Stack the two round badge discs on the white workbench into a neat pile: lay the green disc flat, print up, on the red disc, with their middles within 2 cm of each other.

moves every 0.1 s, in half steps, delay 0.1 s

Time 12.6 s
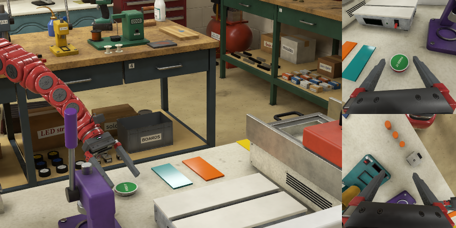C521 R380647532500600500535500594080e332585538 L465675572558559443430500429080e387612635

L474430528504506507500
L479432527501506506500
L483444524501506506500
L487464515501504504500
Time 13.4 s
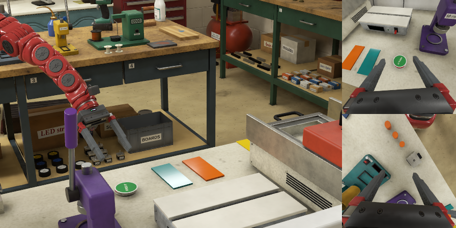C521 R380647533500600500535500594080e332585538 L460659578552563442427498432080e385594641

hold
L497494503
L495494503
L495494503
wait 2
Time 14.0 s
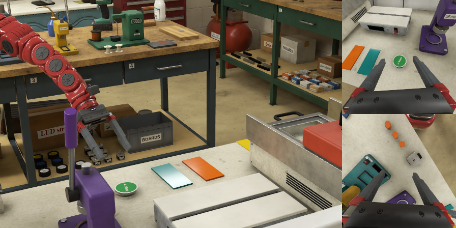C521 R380647532500600500535500594080e331585538 L460659578552563442427498432080e385594642

hold
hold
hold
hold
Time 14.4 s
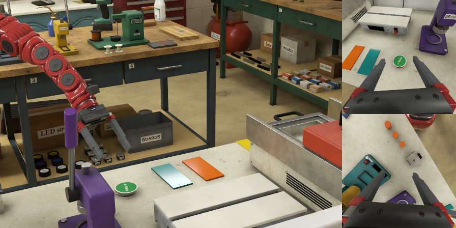C521 R380647532500600500535500594080e331585538 L460659578552563442427498432080e385594642

hold
hold
hold
hold
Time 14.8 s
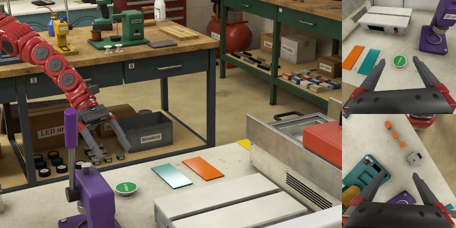C521 R380647532500600500535500594080e331585538 L460659578552563442427498432080e385594642

done
